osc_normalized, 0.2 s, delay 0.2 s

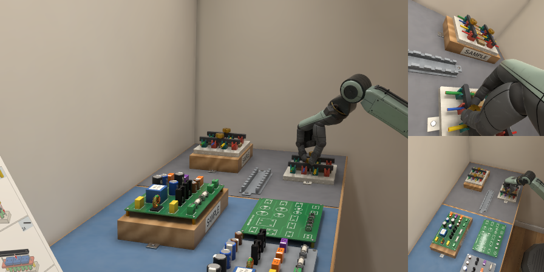R 577 -144 916, 3 -2 -100, 84 -55 4, 5, tips 29 40 147, 22 74 150, 9 54 76, -14 52 68. Base. Camera 393 1485 1320, 30 -93 -21, -95 -31 2

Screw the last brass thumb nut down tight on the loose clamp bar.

[0.000, 0.000, 0.000, 0.000, 0.000, 0.000, 1.00, -0.026, -0.002, 0.012, 0.002, -0.014, -0.004, 0.000, 0.000, 0.000, 0.000, 0.000, 0.000, 0.000, 0.000, 0.000]
